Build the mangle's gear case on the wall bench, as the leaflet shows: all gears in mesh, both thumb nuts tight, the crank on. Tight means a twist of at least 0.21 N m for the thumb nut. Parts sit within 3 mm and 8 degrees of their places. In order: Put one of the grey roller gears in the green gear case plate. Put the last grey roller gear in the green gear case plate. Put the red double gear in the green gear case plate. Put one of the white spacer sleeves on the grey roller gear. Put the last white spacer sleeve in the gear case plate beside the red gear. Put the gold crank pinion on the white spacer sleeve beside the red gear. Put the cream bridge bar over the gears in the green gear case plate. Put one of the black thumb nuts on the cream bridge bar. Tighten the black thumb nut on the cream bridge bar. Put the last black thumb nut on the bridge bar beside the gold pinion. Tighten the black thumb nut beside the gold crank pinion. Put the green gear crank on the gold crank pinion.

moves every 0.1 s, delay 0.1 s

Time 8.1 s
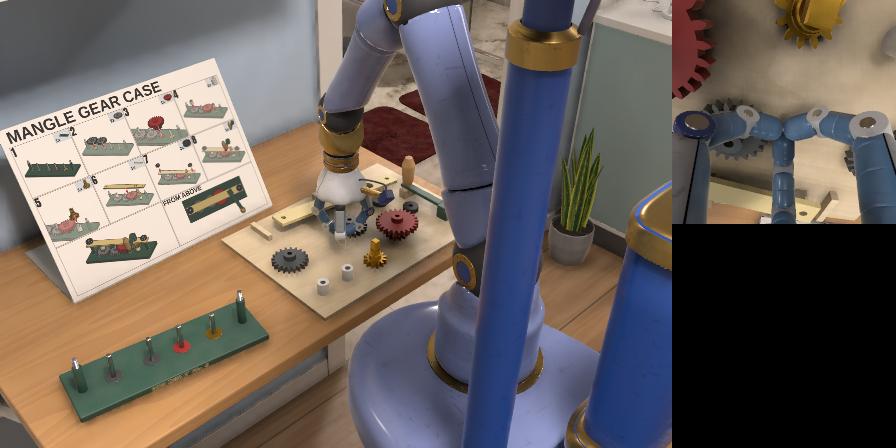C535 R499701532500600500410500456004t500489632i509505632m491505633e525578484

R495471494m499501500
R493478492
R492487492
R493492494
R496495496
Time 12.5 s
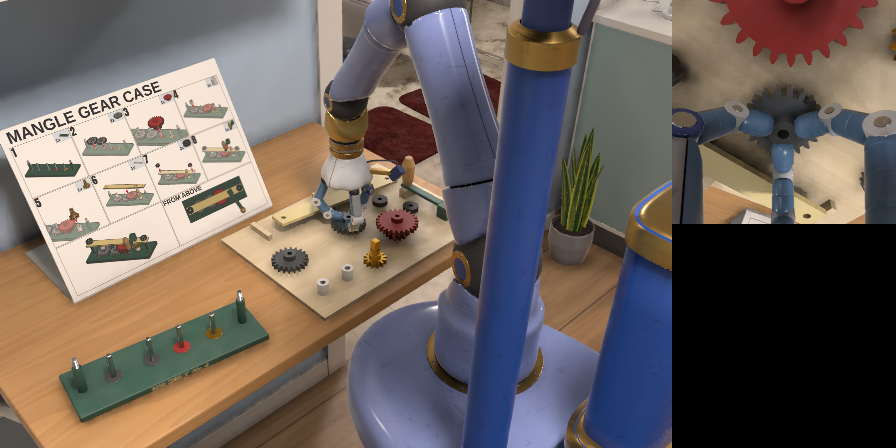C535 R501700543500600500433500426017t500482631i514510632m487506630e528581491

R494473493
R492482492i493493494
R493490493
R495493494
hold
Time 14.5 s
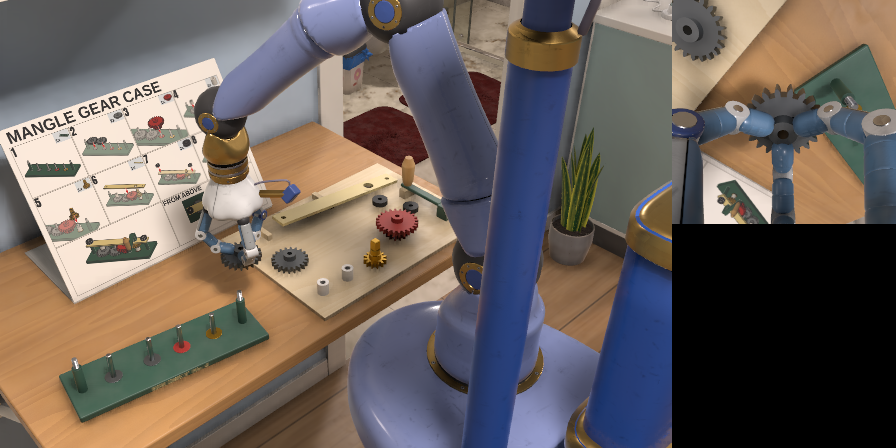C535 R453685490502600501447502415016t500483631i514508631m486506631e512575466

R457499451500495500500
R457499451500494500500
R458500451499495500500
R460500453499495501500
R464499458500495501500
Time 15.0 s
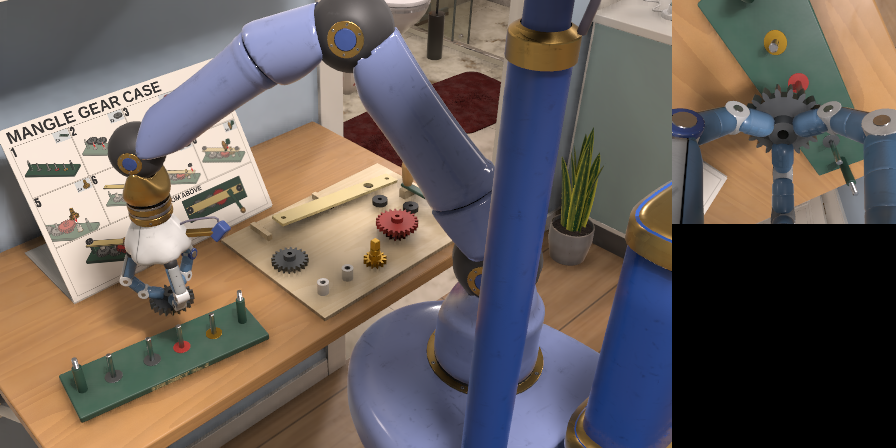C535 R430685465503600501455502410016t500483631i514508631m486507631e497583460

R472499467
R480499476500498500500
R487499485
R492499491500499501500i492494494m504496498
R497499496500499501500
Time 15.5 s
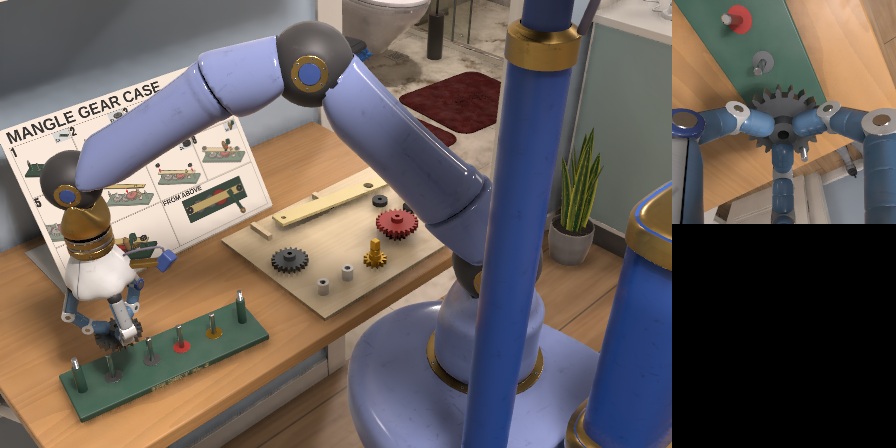C535 R418685451503600501460502408016t500483631i515508631m486507631e489588456

hold
hold
R500499501i492495494m506497496
R499500501
R497501501499498502500
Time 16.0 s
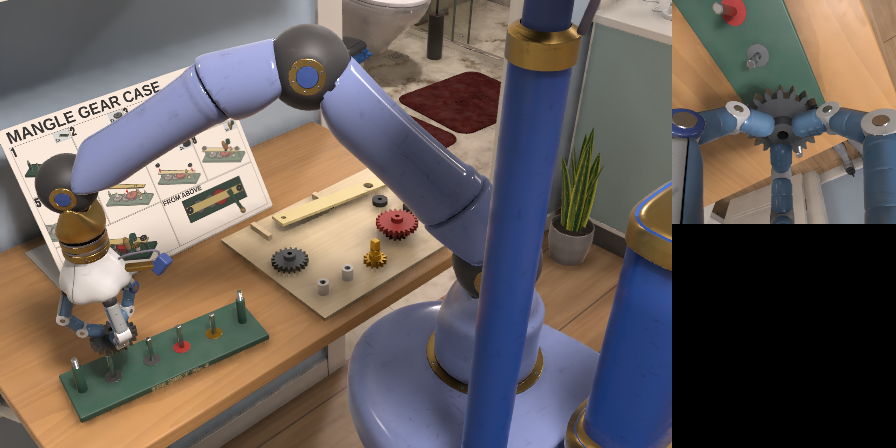C535 R417685450503600501460502408016t500483631i514508631m485506632e489588456

R494502501499496504500
R494502501499496504500
R495503500499496503500
R496502500500497503500
R497501500500498502500
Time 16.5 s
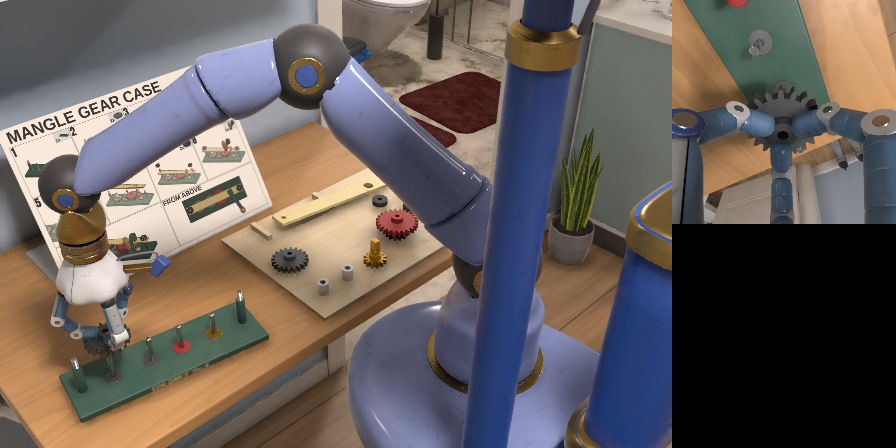C535 R414687451497600500467499406016t500483631i514508631m485506631e489589457

hold
hold
hold
R500507500500498500500i493495495m507497496
R500514500500497499500
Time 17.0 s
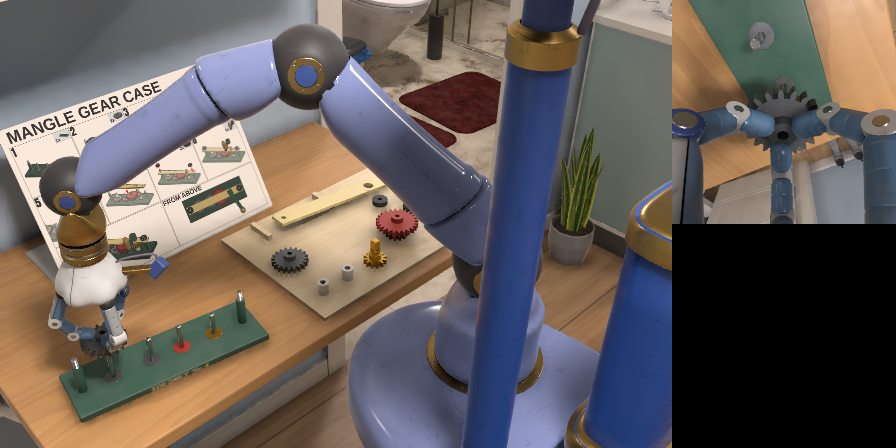C535 R414687451496600500468498405016t500483631i514508631m485506631e488589457

R501516500
R501513500
R501515500
R500518500
R500520501
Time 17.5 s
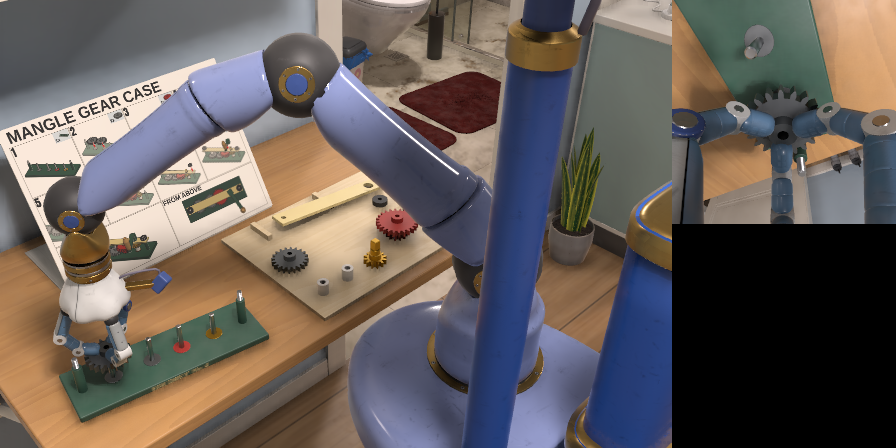C535 R414696451497600499470499405016t500483631i514508631m485506631e485593458

R500518501501500500500
R500513501
R500508500
R500504500
hold
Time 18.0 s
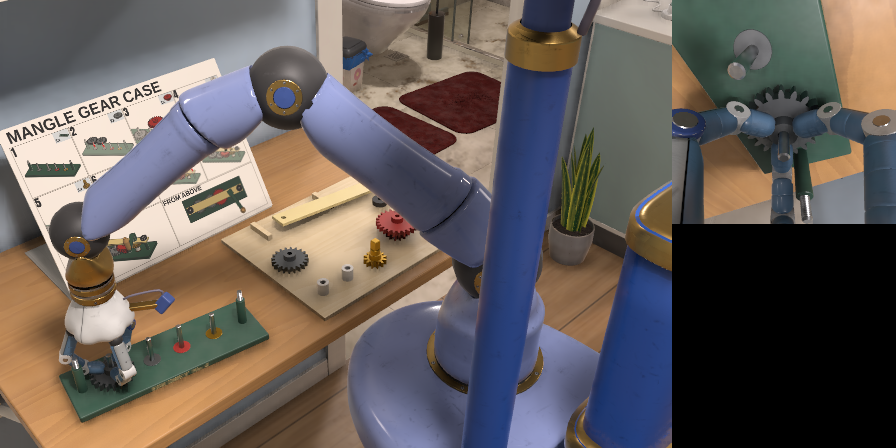C535 R414703451497600500470499405016t500483631i514508631m486506631e483596458

hold
Rt500503498i497497498m504498498
Rt500500501i499500500m501500500
R500500501t500499500i501500500m499500500
Rt500498500i501501500m498501500
Rt500497500i502501500m498501500
R500500500t500497500i502501500m498501500
Rt500495500i505502500m496503500
Rt500494501i506503501m496504501
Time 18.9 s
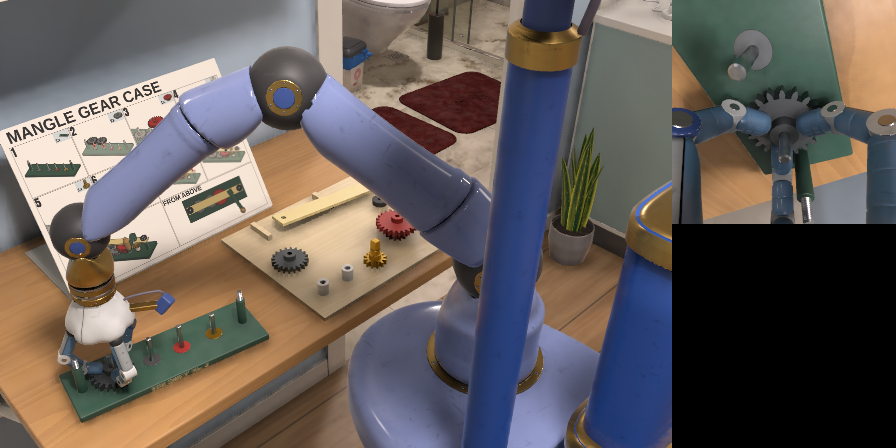C535 R414703451497600500470499405024t500479632i517510631m482508632e483596458

Rt500496501i504502501
hold
R500498500i502500501
R500493500
R500485500t500501501i501500501
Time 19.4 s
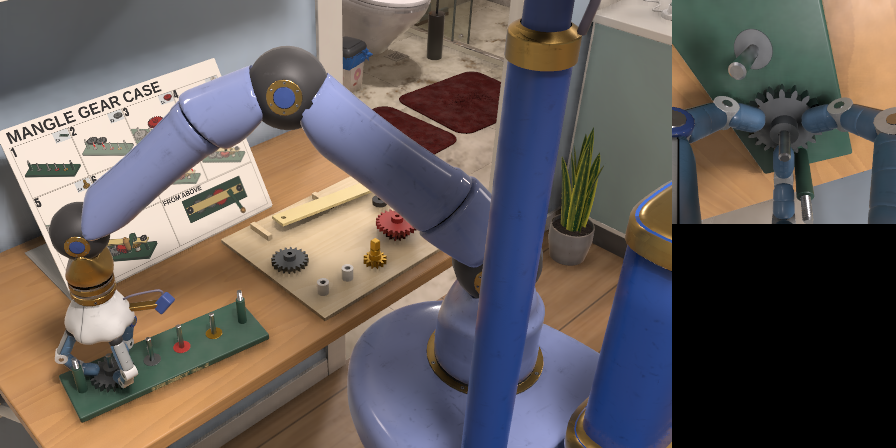C535 R414702451497600500470499405033t500475632i521512632m479511633e483595458

R501475500t500501500i499500500
R506473506t500499500i500501500m499501500
R515477516t500499500
R525485528499501499500
R535491539499502499500
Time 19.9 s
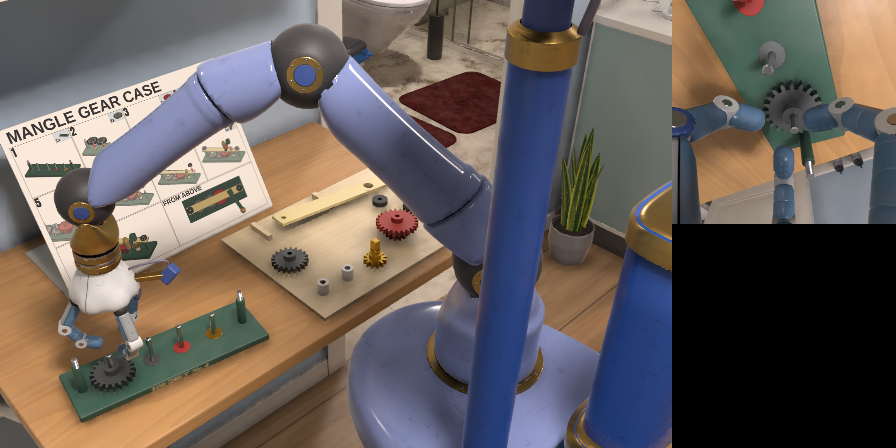C535 R421691459497600500469499405034t500475633i522513633m479512633e491587460

R541495546500502499500
R543498548500502499500e529482512
R542500547500502499500
R543500548500502499500
R543500548500502498500
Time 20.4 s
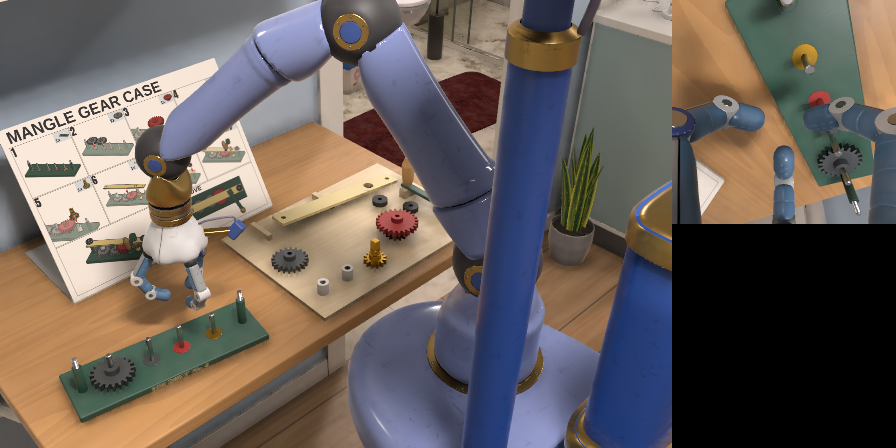C535 R442690481497600500466499406034t500475633i522513633m479512633e507578467

R543500548500502498500
R542501547
R542500547501502499500
R541500546501502499500
R539500543500502499500
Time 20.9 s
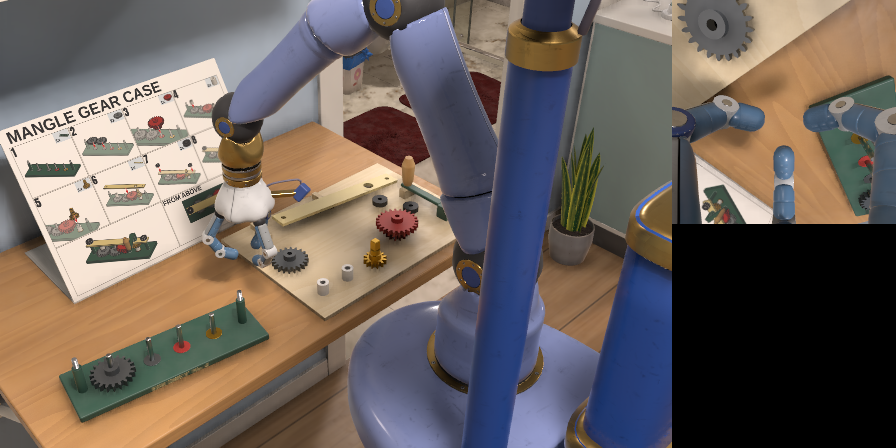C535 R465690506499600500463500407034t500475633i522513633m479512633e519575474

R534500537
R525500527500501499500
R516500518501501499500
R510500512
R506500507
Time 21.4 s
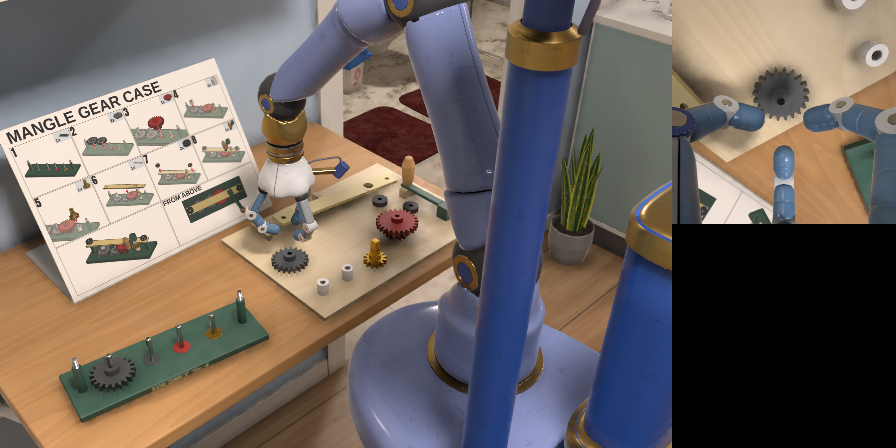C535 R478690519500600500461500408034t500475633i522513633m479512633e524575478

hold
hold
hold
hold
R496513498500494500500
R493526497500489500500
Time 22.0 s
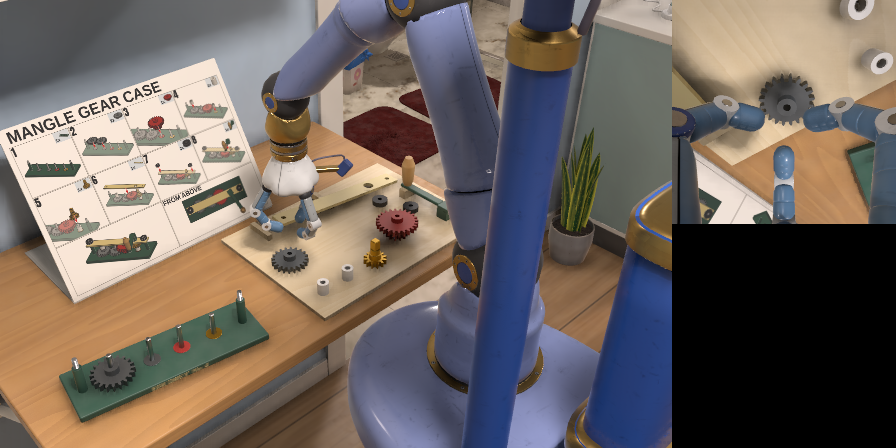C535 R477694519500600500466500406034t500475633i522513633m479512633e523576479

R494531498500490500500
R497529498500493500500t500503500i498498500m503499500
R499521499t500509500i493496500m507496500
R499513500t500512500i490494500m510494500
R500506500t500511500i490494500m510494500
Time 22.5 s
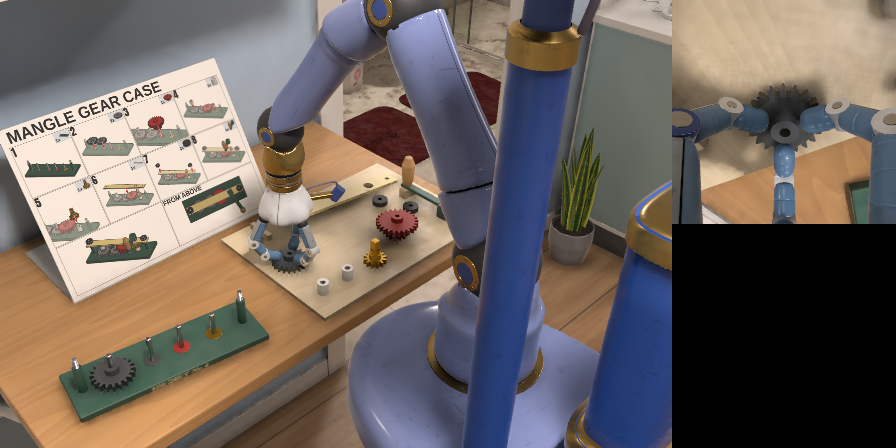C535 R475705518500600500475500403021t500482633i517510633m484509632e518581486

Rt500498499i498499498m501499498
Rt500500496i495497495m504498495
Rt500503494i491495492m508496492
Rt500504497m508496495
Ri492496496
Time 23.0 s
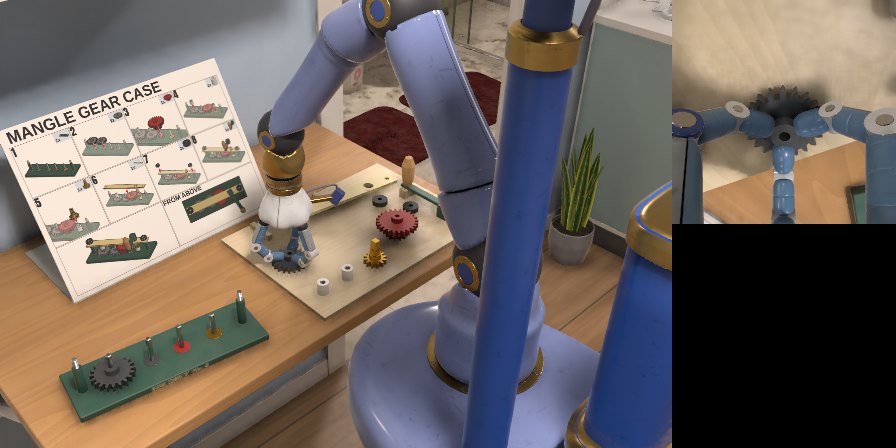C535 R475706518500600500475500403017t500483630i515508630m486507630e518582486

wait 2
R500499501
R500496501m507497496
R500490500
R500483499
R499475498
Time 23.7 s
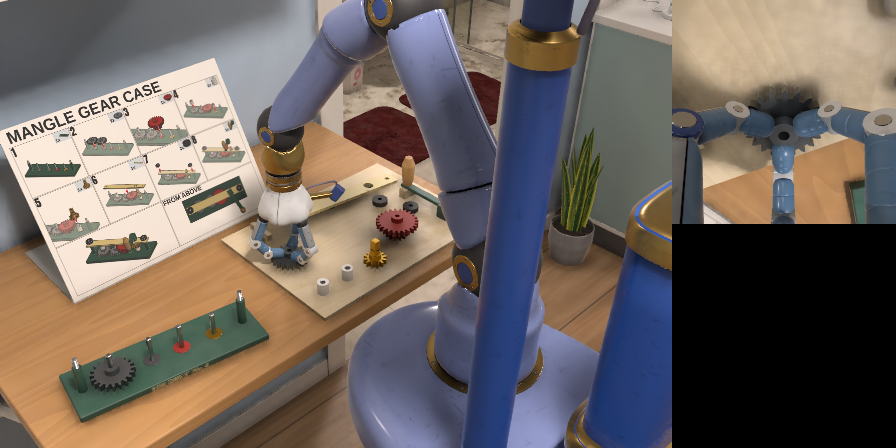C535 R475702518500600500474500403017t500483631i515508631m486507631e519580484

R497469496i493495495
R494473492
R492481491
R493489492
R496494494
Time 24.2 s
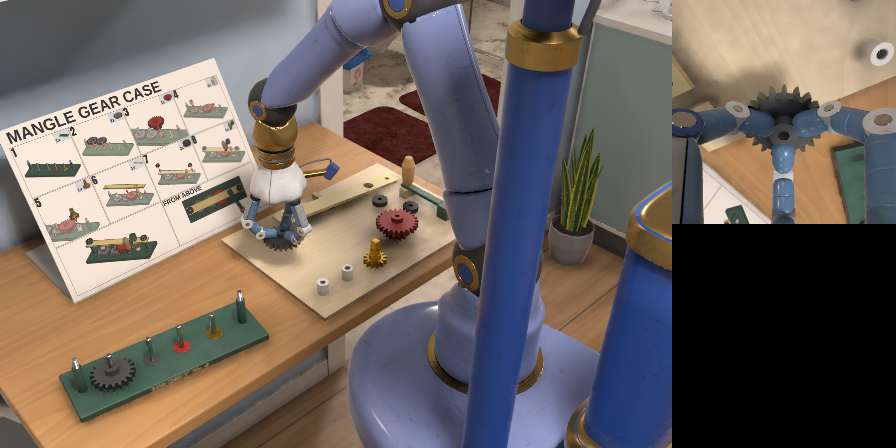C535 R473691515500600500474500403017t500483631i515508631m486507631e522575478

R498497497
hold
hold
hold
R495495493
R487492484500501500500
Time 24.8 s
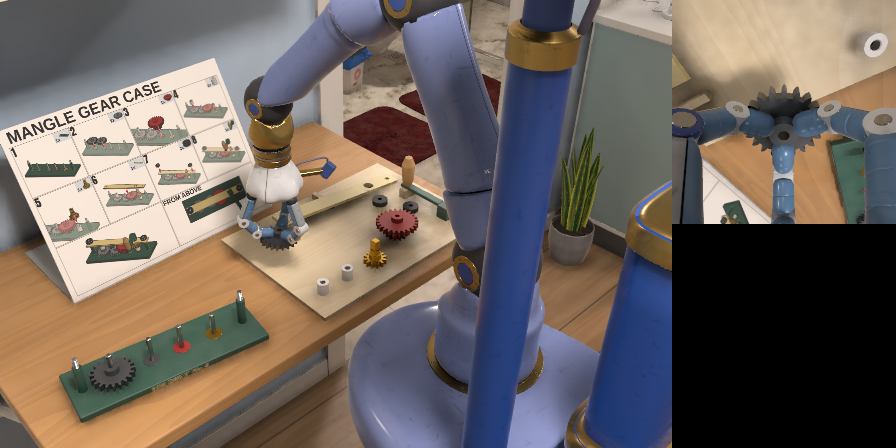C535 R472690514500600500474500403017t500483631i515508631m486507631e522575477

R477491471500502500500
R470494462500503500500
R465496456499504500500
R463498453499504500500
R462499452500503500500
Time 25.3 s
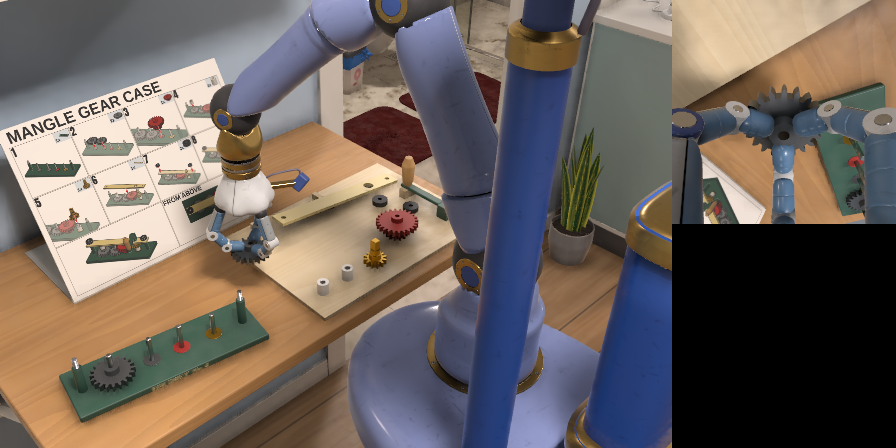C535 R457687496500600500469500405017t500483631i515508631m486507631e515575471

R462499452500503501500
R462499452500504501500
R464499453499504501500e476509484
R466499457499503501500
R470499461500503500500m506496496
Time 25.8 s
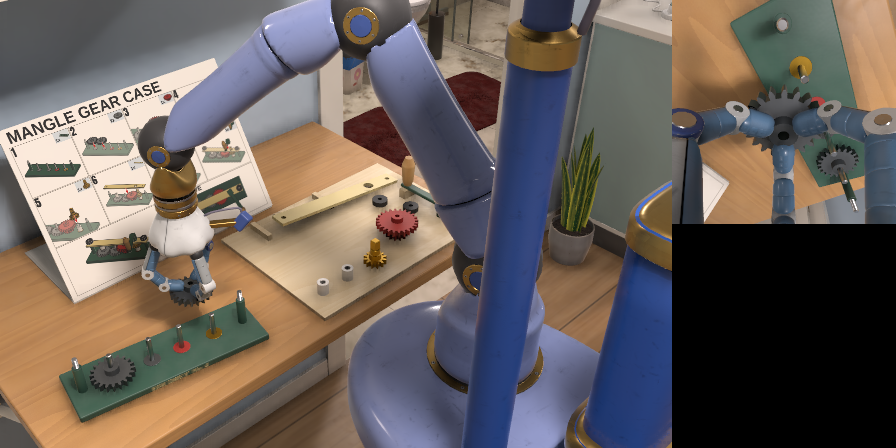C535 R437687472500600500463500407017t500483631i515508631m486507631e503579463

R477499471
R484499479500502501500
R490499487
R494499492
hold
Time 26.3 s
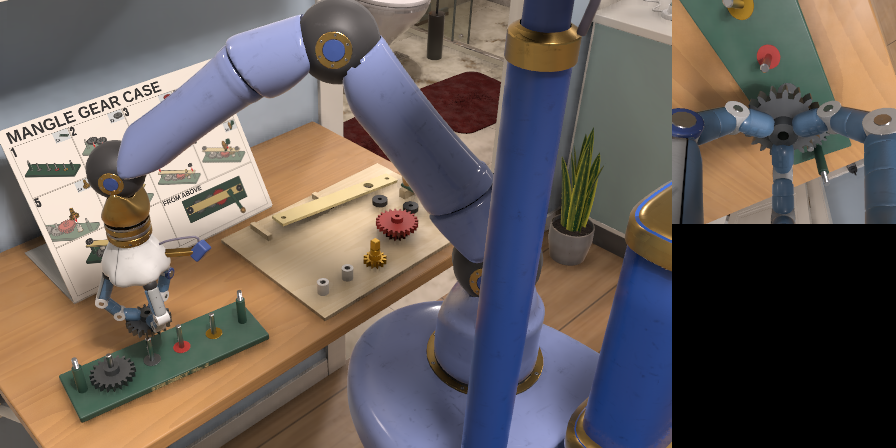C535 R427687459500600500460500408017t500483631i515508631m486507631e497583460

R499499499
hold
hold
R500508500501499500500
R500516500502498500500
R500517500502498500500
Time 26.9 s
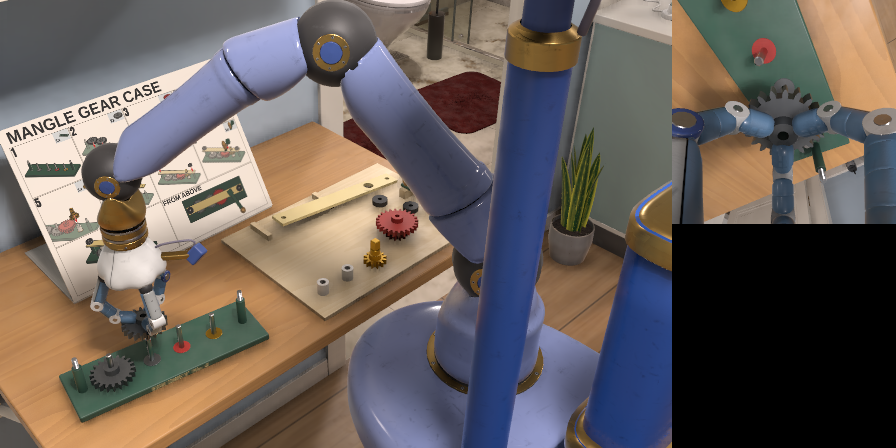C535 R426689459499600501461500408017t500483631i515508631m486507631e495584460

R500515500
R500517500i494495495
R500521500
R500520500
R501515500
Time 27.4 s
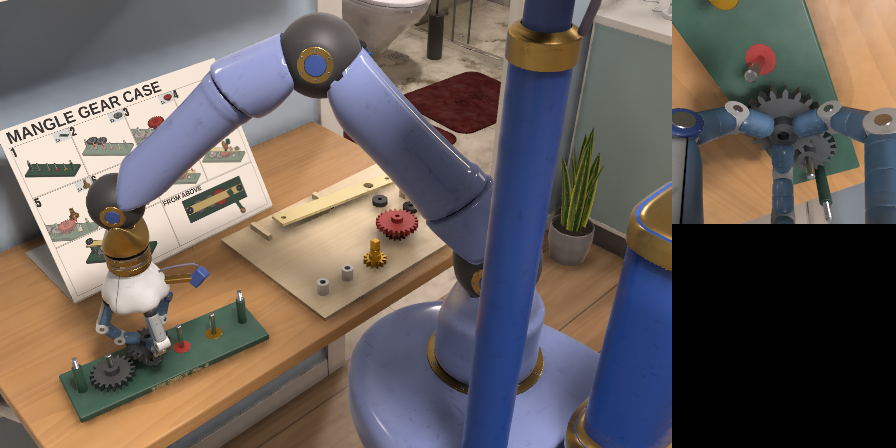C535 R426699459500600502462502407017t500483631i515507631m486507630e491588460

R500511500
R500507500
R500504500
hold
hold
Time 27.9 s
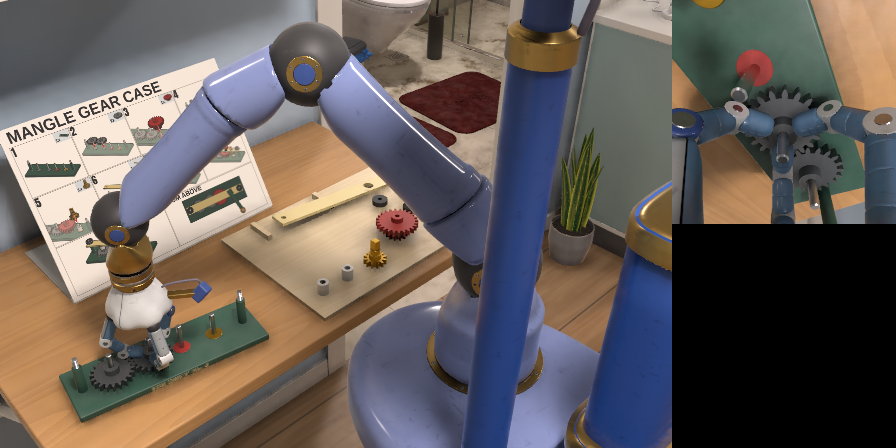C535 R426704459499600502462502407018t500482631i516508631m486507631e489589460

Rt500502499i497497498m503498498
Rt500501500i499500500m501500500
Rt500499500i501500500m499500500
Rt500498500i502501500m499501500
Rt500497500i502501500m498501500
Rt500497500i503501500m497502500
Rt500496500i503502500m496502500
Ri504502500
Rt500497500m497502500
Ri502502501
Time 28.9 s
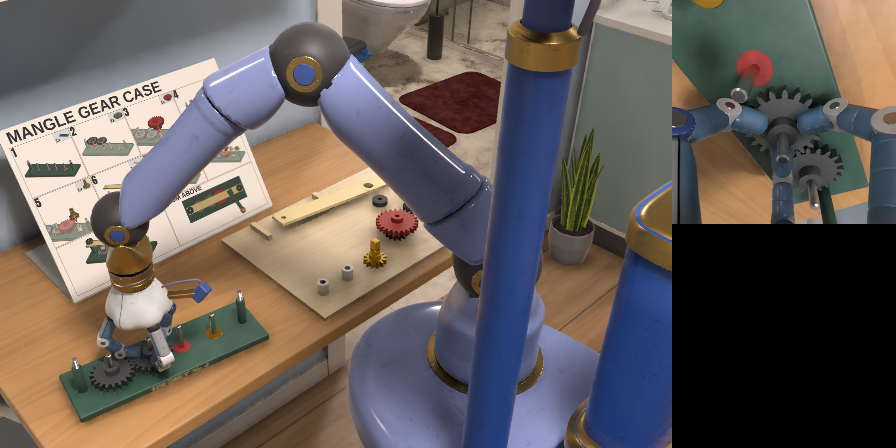C535 R426704459499600502462502407028t500477630i520510630m482509630e489589460

R500497500m499501501
R500491500i501501501
R501481501t500501501i500500501m499501501
R502470502i500500501m499501501
R511467508t500494501i505504501m494505501
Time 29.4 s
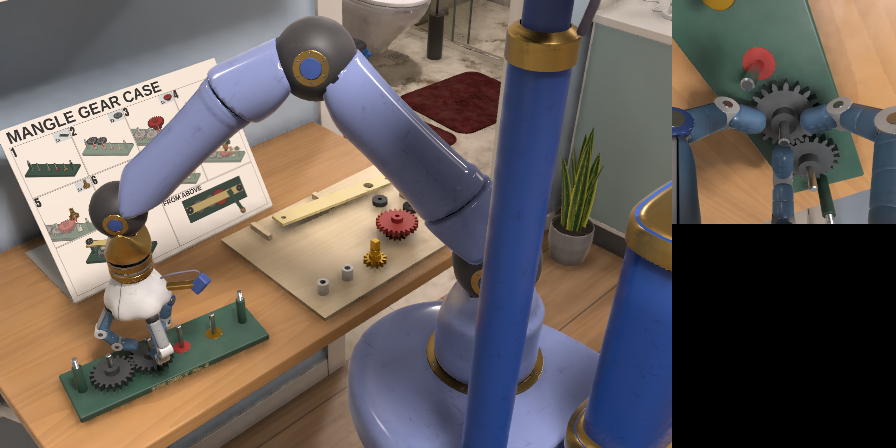C535 R427696459499600502462502407030t500476631i521511631m480510631e493586460

R526471520500501499500t500490504i510507506m489507506
R539480532499502499500t500487509i515509512m485509512
R547488539499503499500t500484514i516509514m484509514
R551494541499504500500t500482511i516509510m484510510
R551498541500503499500t500486506i511507504m489507504
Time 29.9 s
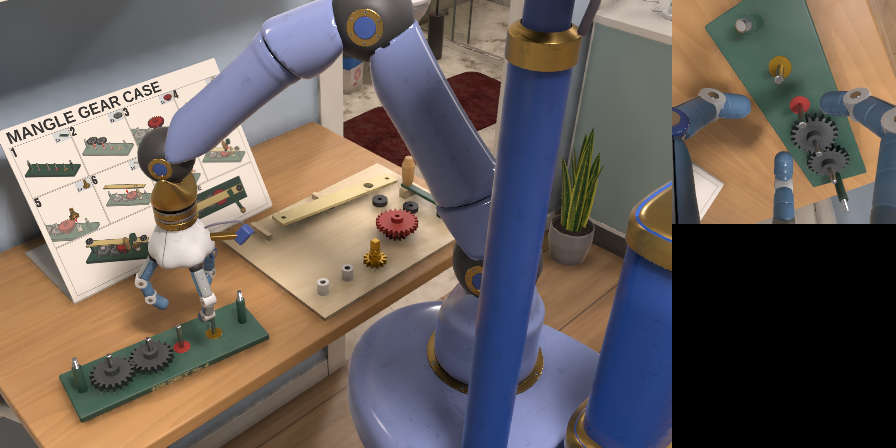C535 R447687475499600501458501409074t500456645i540522646m460523646e511575463

R553499542500503499500i506504501
R552500542500503499500
R553500542500503499500t500498500
R551500541499503499500t500498500
R551500542500503499500
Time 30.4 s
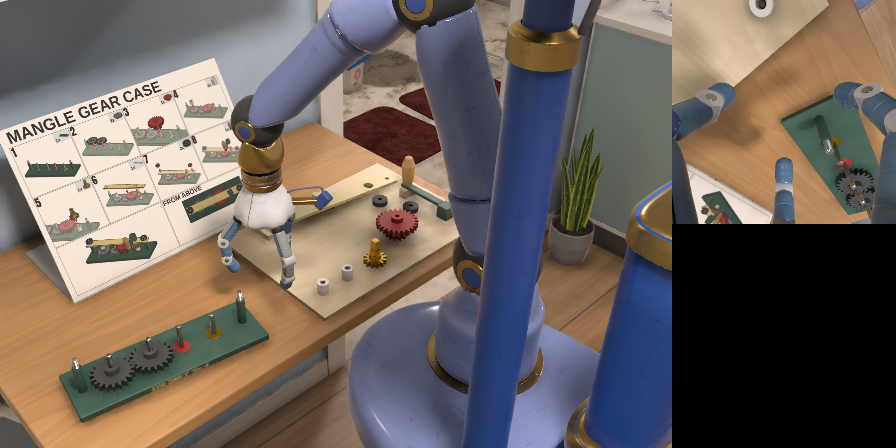C535 R475687496499600500454500411089t500448647i545526647m454527646e527570464

R552500542500504499500
R552500542500504499500
R552500541500503499500
R552500542500503499500
R553500542500503499500
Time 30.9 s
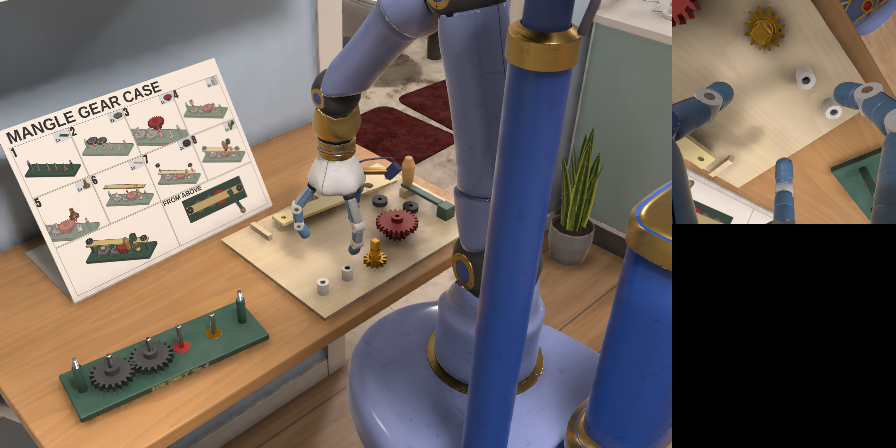C535 R503687518499600500448499414089t500447647i545526647m454527646e535569468

R550501541500503499500
R548500539501503499500
R542500534501503500500
R533500526
R521500517500501499500
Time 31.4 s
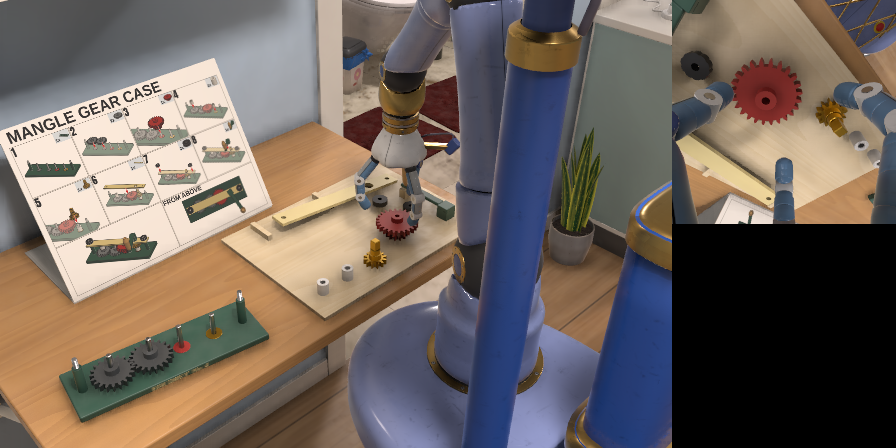C535 R526687535499600499444499417089t500447647i545526647m454527646e541571476

R512500511
R507500506
hold
hold
hold
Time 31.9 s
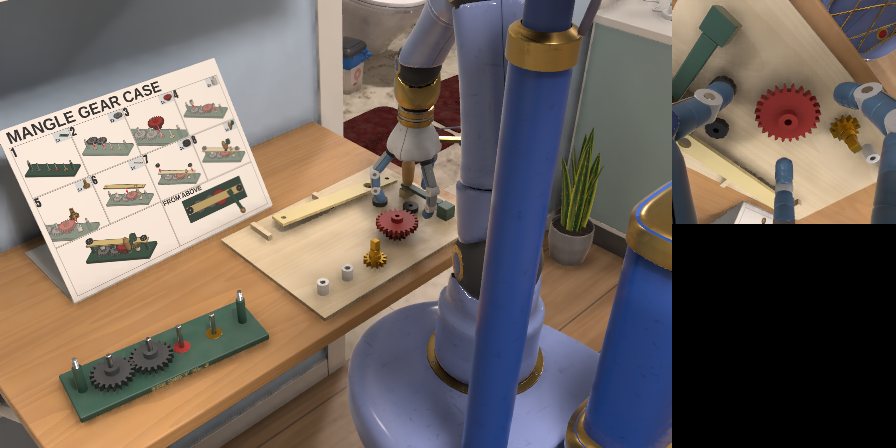C535 R530687538500600499444499417089t500447647i545526647m454527646e542572478

hold
R491509499501501500500
R483519498501502500500
R484526498501502500500
R490526499t500503500i498499500m503498500e489509515
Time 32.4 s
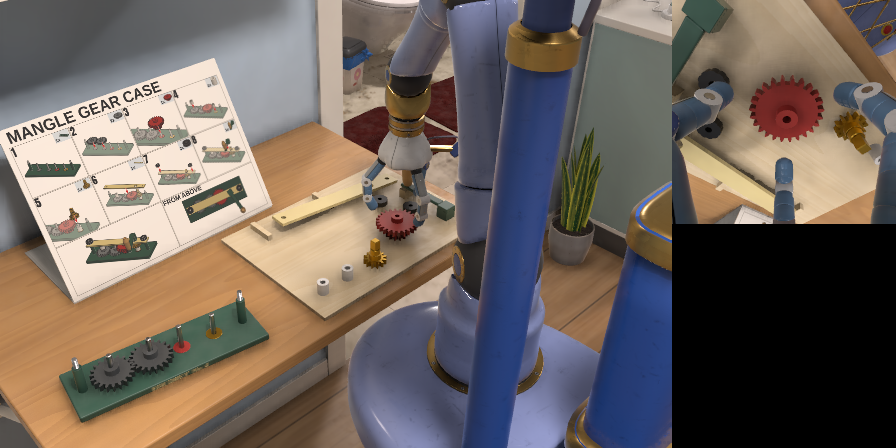C535 R525694538500600500442500418090t500447647i545526647m454527646e539574482

R496520500t500508500i493496500m507496500
R498513500500501500500t500512497i490494496m511494496
R500506500t500512493i490494493m510494493
Rt500505498i498499501m502499501
Rt500504502i492495502m507496502
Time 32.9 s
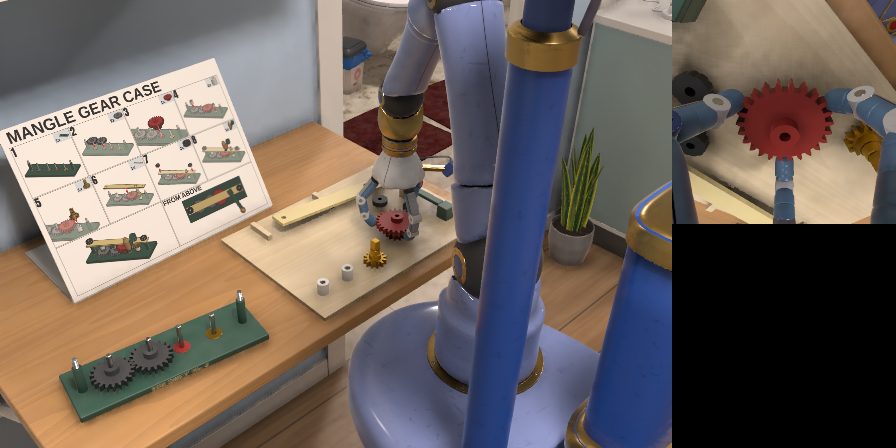C535 R524700538500600500441500419071t500457643i538522643m463522643e537576486

Rt500510502i484491500m515491500
Rt500514499i479488495m520488495
Rm519488495
hold
R500500500i481490495
R500495500
R500487500
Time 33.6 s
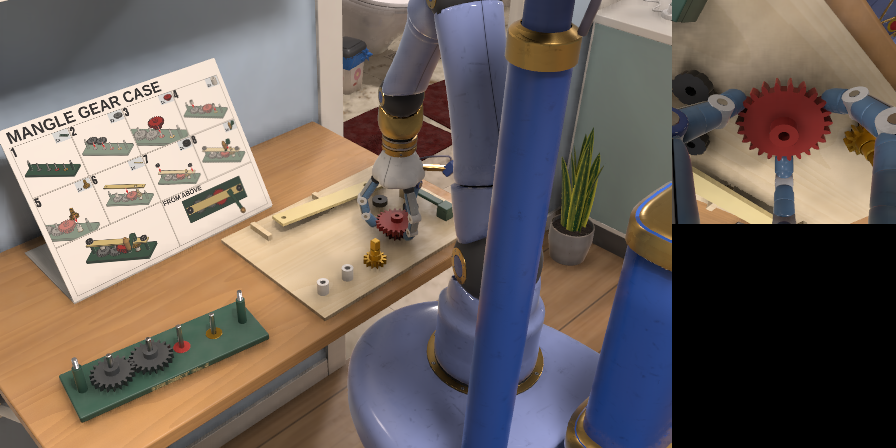C535 R524700538500600500441500419068t500458646i536521646m464521646e537576485

R498476499
R496469497
R493472494
R491481492
R492489493
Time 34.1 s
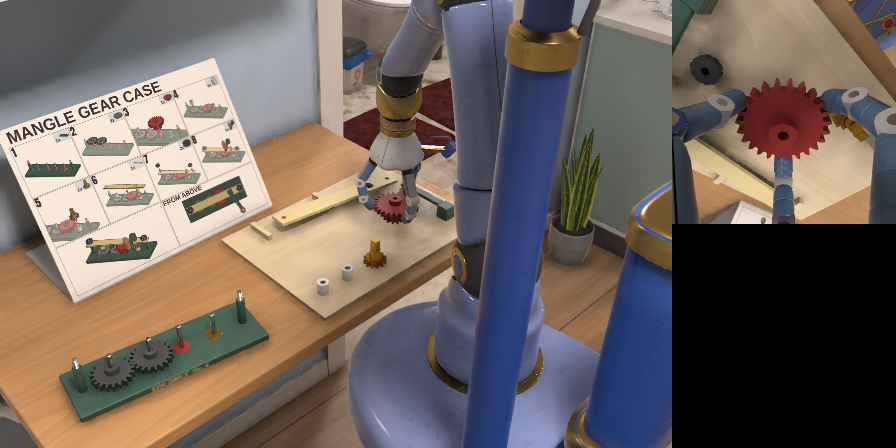C535 R521687536500600501441501419067t500458646i536521646m464520646e538571476

R494494495
hold
R499498499
hold
hold
R494491495
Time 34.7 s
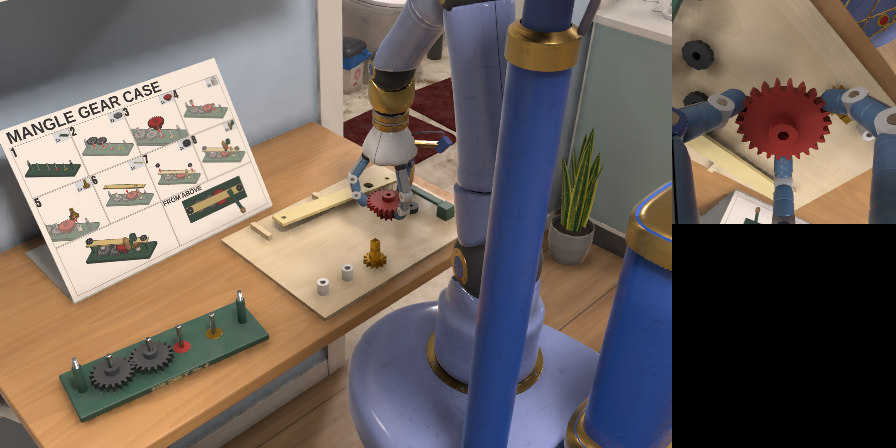C535 R519686534500600500441500419067t500458646i536521646m464520646e538571475

R486483488
R472482475500499500500
R459486464
R453492458500499500500
R450495456
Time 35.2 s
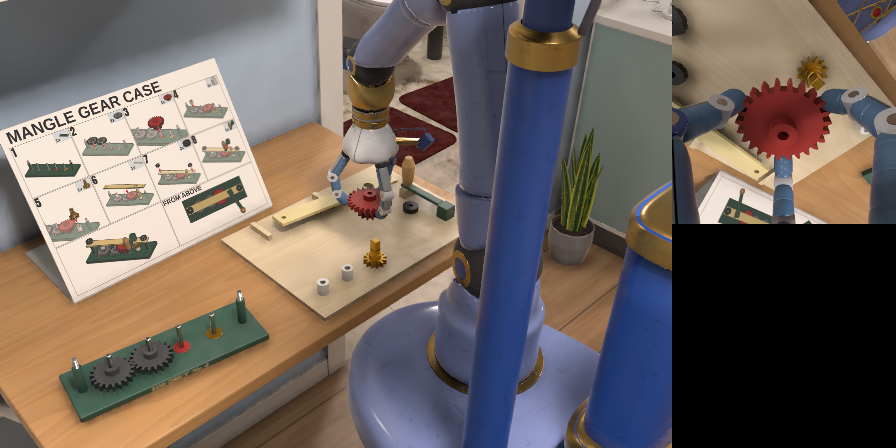C535 R506680523500600501442501419067t500458646i536521646m464520646e536568465

R450498456499499501500
R450499456499499501500t500514497i483489495m519490495
R450499456
R450498456499499500500
R450499457499498501500
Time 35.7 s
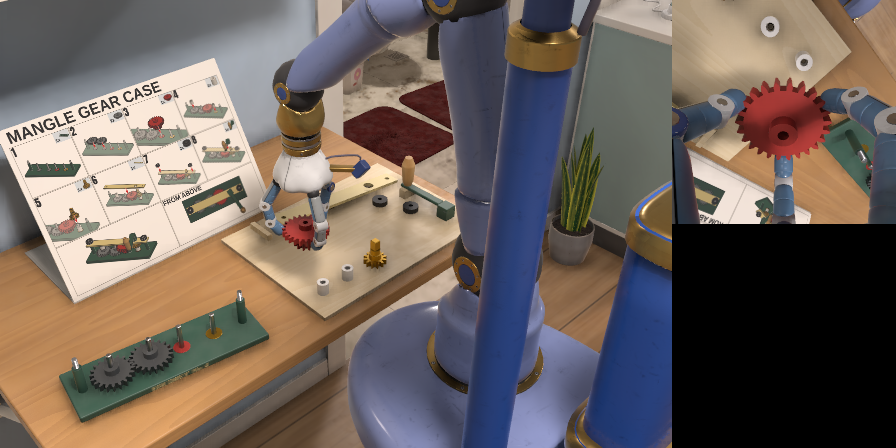C535 R476679498500600501443501418067t500458646i536520646m464520646e530568461

R449499456
R450499456
R450499456500499501500
R453500459
R456500462
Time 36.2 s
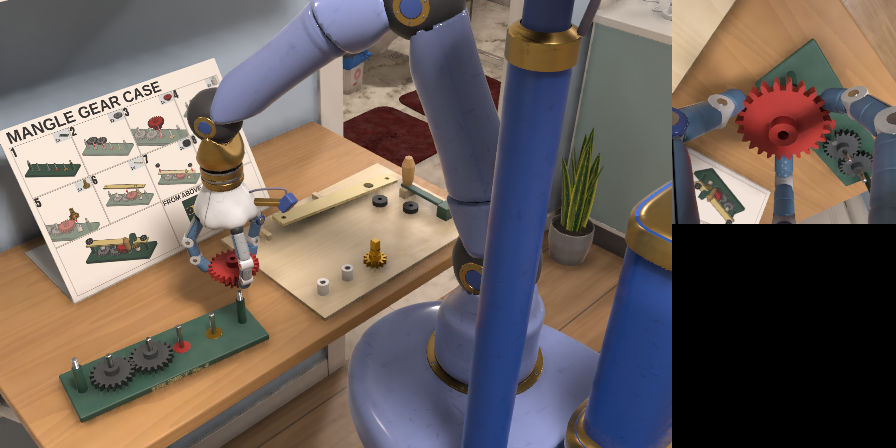C535 R452679478500600501445501416067t500458646i537520646m465520646e516572461

R465500470
R475500479499499501500i482491495
R486501488
R493503494
R497502498
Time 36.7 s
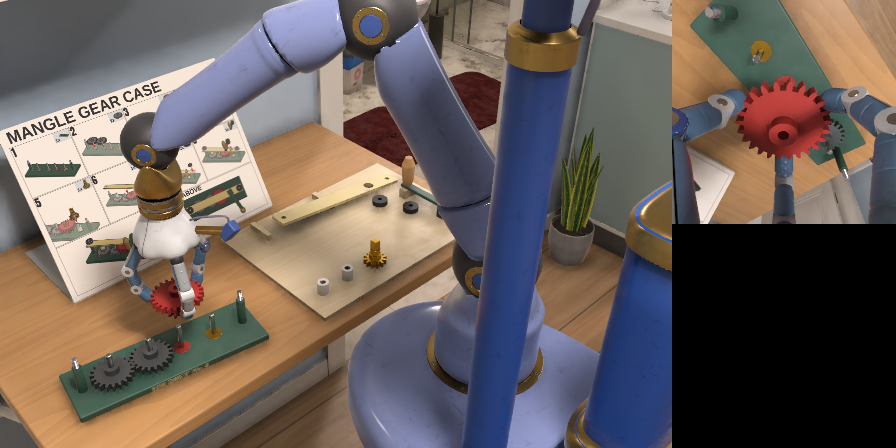C535 R437681465499600500446500416067t500458646i536520646m464520646e507576461

hold
hold
R501498500
R501500500
R500508500501501500500
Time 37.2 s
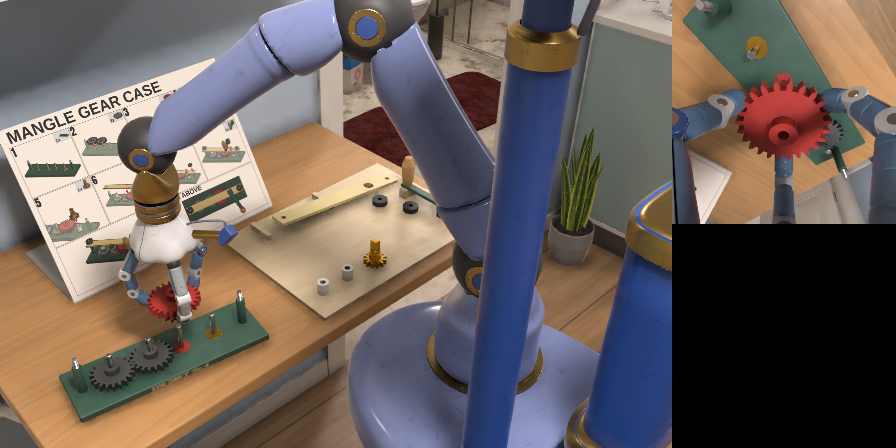C535 R437681465499600500446500416067t500458646i536520646m464520646e507576461

R500516501501502500500
R500517501
R500516501
R500518500t500513497i482491495m518489494
R500522500
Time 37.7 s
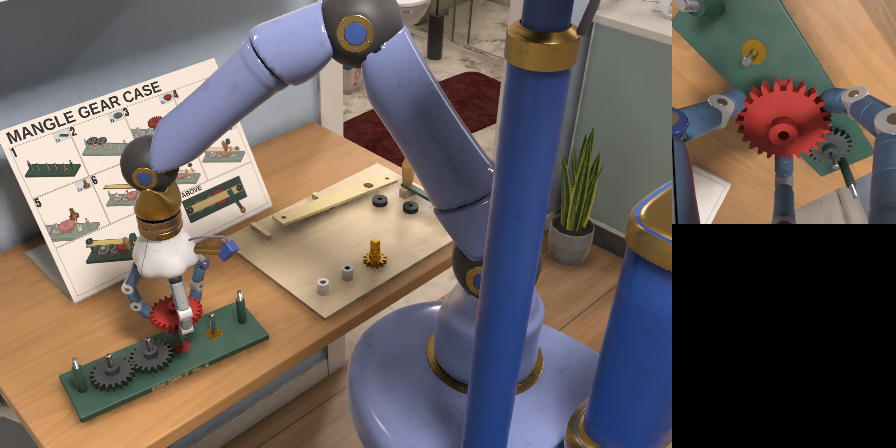C535 R437689465499600501444500417067t500458646i536520646m465521646e502580463

R500517501501500500500
R501511501
hold
R500502501
hold
